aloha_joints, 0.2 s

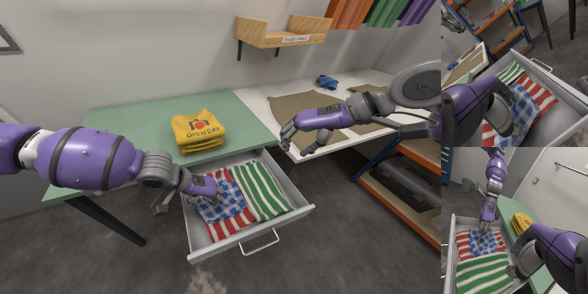R joints 100 73 -62 116 106 -62 -26, 459 -201 969, 4 8 -100, 43 90 9, 27, tips 15 26 124, 21 68 125, 4 68 125, -12 69 121. L joints 122 44 -123 122 66 -29 12, 394 50 783, -1 5 -100, -26 96 5, 48, tips 15 -15 124, 21 -78 126, 4 -78 125, -13 -78 122. Torso joints 368. Base. Head 0 45. Camera 186 0 1250, 71 0 -71, 0 -100 0
[2.137, 0.761, -2.139, 2.121, 1.149, -0.512, 0.210, 0.50, 0.015, -0.015, 0.124, 0.021, -0.078, 0.126, 0.004, -0.078, 0.125, -0.013, -0.078, 0.122, 1.750, 1.278, -1.076, 2.033, 1.846, -1.076, -0.453, 0.28, 0.015, 0.026, 0.124, 0.021, 0.068, 0.125, 0.004, 0.068, 0.125, -0.012, 0.069, 0.121, 0.368, 0.000, 0.000, 0.000, -0.001, 0.784]

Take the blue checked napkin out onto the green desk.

[2.103, 0.760, -2.126, 2.149, 1.073, -0.540, 0.265, 0.50, 0.015, -0.015, 0.124, 0.021, -0.078, 0.126, 0.003, -0.078, 0.126, -0.013, -0.078, 0.122, 1.750, 1.278, -1.076, 2.032, 1.846, -1.076, -0.453, 0.28, 0.015, 0.025, 0.124, 0.021, 0.069, 0.125, 0.004, 0.068, 0.125, -0.013, 0.068, 0.121, 0.368, 0.000, 0.000, 0.000, -0.002, 0.783]
